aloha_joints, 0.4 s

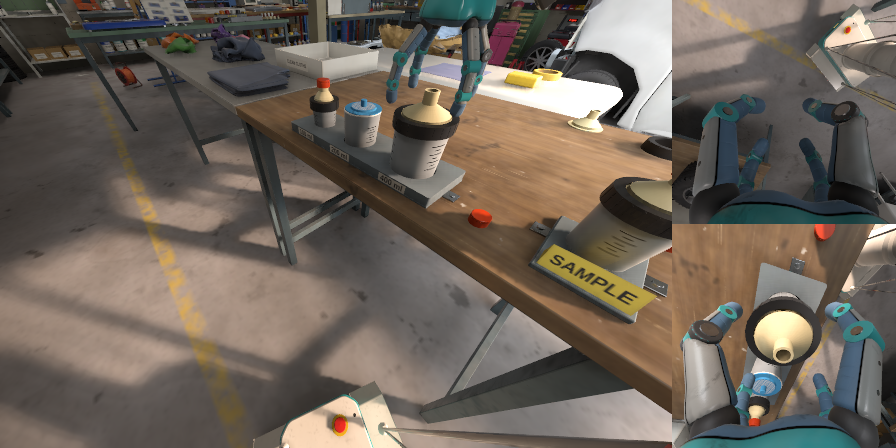R joints 52 58 -42 106 -102 102 151, 445 -295 146, 0 1 -100, 15 99 1, 112, tips 0 -63 123, 62 0 123, 0 63 123, -63 0 123. L joints 78 96 -74 126 -78 82 -44, 350 381 217, 0 0 -100, 0 -100 0, 58, tips 0 35 123, 35 0 123, 0 -36 123, -36 0 123. Torso joints 505. Base. Head -21 46. Camera 151 -29 249, 65 -25 -72, -36 -93 0
[1.367, 1.674, -1.295, 2.190, -1.358, 1.429, -0.765, 0.46, 0.000, 0.035, 0.123, 0.035, 0.000, 0.123, 0.000, -0.036, 0.123, -0.036, 0.000, 0.123, 0.914, 1.017, -0.738, 1.857, -1.776, 1.774, 2.631, 0.89, 0.000, -0.063, 0.123, 0.062, 0.000, 0.123, 0.000, 0.063, 0.123, -0.063, 0.000, 0.123, 0.505, 0.000, 0.000, 0.000, -0.367, 0.804]

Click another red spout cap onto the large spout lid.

[1.368, 1.675, -1.294, 2.192, -1.356, 1.431, -0.764, 0.46, 0.000, 0.035, 0.124, 0.035, 0.000, 0.123, 0.000, -0.035, 0.123, -0.036, 0.000, 0.124, 0.971, 1.102, -0.770, 1.931, -1.676, 1.761, 2.500, 0.70, 0.000, -0.050, 0.123, 0.050, 0.000, 0.123, 0.000, 0.051, 0.123, -0.052, 0.000, 0.123, 0.504, 0.000, 0.000, 0.000, -0.367, 0.803]
